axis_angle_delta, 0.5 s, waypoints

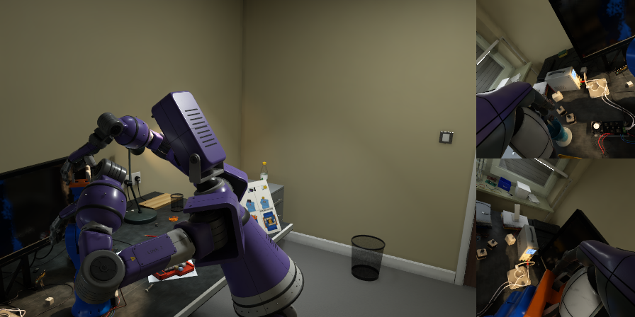R 537 -113 504, 3 -2 -100, 96 29 2, 69, tips 15 4 124, 23 88 125, 6 88 125, -10 43 55. L 430 172 422, 0 0 -100, -100 0 0, 96, tips 15 12 123, 21 -106 124, 4 -106 125, -13 -107 122. Base. Camera -35 1190 908, 2 -97 -23, -100 -2 1

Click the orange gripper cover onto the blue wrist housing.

right position: 0.0 0.0 -0.5; rotation: 0.60 0.73 -0.32 0.1; gripper: 5.4; thumb: 0.0 2.7 -0.2; index: -0.1 -1.2 0.1; middle: 0.0 -1.3 -0.1; ring: 0.0 0.0 0.1
left position: 0.0 0.0 0.0
base: 0.0 0.0 0.0
